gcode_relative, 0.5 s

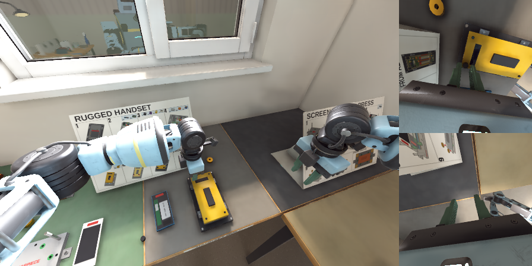R 429 -346 136, 1 0 -100, -97 -26 -1, 40. L 494 4 61, 0 -1 -100, -97 -25 0, 19. Base. Head -3 41. Camera 191 -4 536, 75 -4 -66, -5 -100 0

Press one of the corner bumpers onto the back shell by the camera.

T2 G91 G1 X0.1 Y-0.3 Z-3.2 A0.5 B0.5 C0.0 S0.0
